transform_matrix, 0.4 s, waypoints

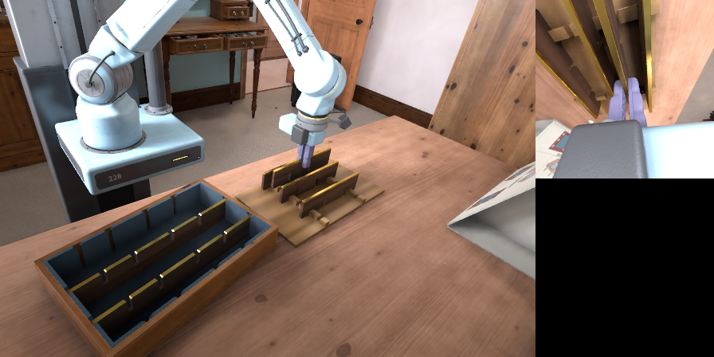R 513 276 71, 0 0 -100, -100 -3 0, 5. Camera 938 -234 460, -60 57 -56, 64 77 9
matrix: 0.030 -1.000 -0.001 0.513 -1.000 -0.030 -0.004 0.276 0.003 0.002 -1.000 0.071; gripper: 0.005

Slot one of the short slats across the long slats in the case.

matrix: 0.248 -0.969 -0.005 0.518 -0.969 -0.248 0.003 0.233 -0.004 0.004 -1.000 0.126; gripper: 0.000
